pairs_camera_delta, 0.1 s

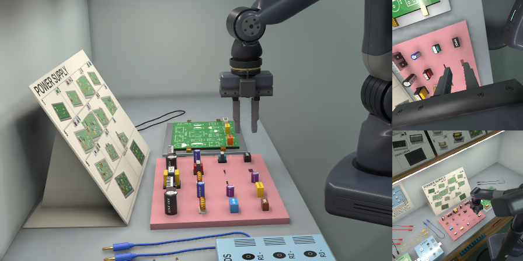R 109 -8 1216, 3 96 29, 100 -3 2, 26. Camera 453, -3 -96 -29

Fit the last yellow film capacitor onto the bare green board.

position x=+5 y=+17 z=-51 rotation rx=-0.5 ry=+0.1 rz=-0.1
